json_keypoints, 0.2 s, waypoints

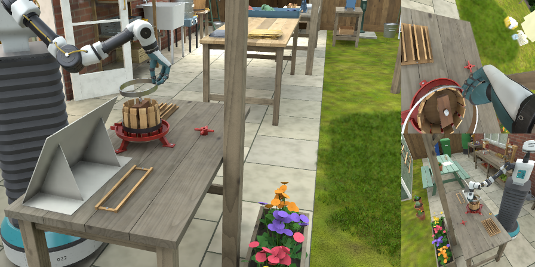R 497 -469 1029, -27 -2 -96, 96 9 -27, 0, tips 16 39 124, 23 53 125, 4 53 125, -11 45 121, -28 51 109. Base. Camera 22 -2070 1509, 36 84 -40, 92 -39 -1
{"arm": {"points": [530.0, -466.2, 1144.1, 487.7, -469.6, 1031.4, 506.8, -467.8, 1025.9], "thumb": [16.0, 39.1, 123.9], "index": [23.0, 52.8, 124.7], "middle": [4.5, 53.1, 125.1], "ring": [-11.4, 45.4, 120.5], "little": [-27.6, 50.6, 108.8]}, "base": [0.0, 0.0, 0.000]}

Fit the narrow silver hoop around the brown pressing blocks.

{"arm": {"points": [530.2, -468.0, 1126.8, 486.7, -471.1, 1014.5, 505.8, -469.4, 1008.9], "thumb": [16.5, 67.4, 109.9], "index": [19.9, 36.7, 116.8], "middle": [4.9, 44.5, 121.0], "ring": [-11.0, 43.0, 119.4], "little": [-27.5, 50.5, 108.7]}}
